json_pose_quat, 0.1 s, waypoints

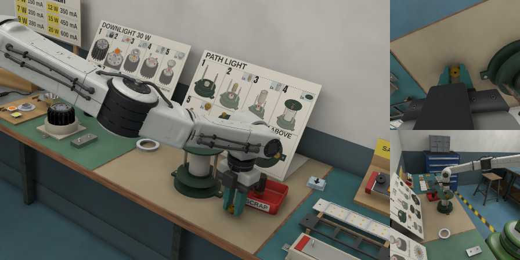R 665 -502 869, 0 0 -100, 30 95 0, 24. Camera -275 -771 1552, 83 35 -44, 43 -90 10
{"arm": {"position": [0.665, -0.502, 0.869], "rotation": [0.001, -0.153, -0.988, -0.001], "gripper": 0.024}}

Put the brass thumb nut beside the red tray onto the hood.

{"arm": {"position": [0.665, -0.502, 0.889], "rotation": [0.001, -0.161, -0.987, 0.000], "gripper": 0.000}}
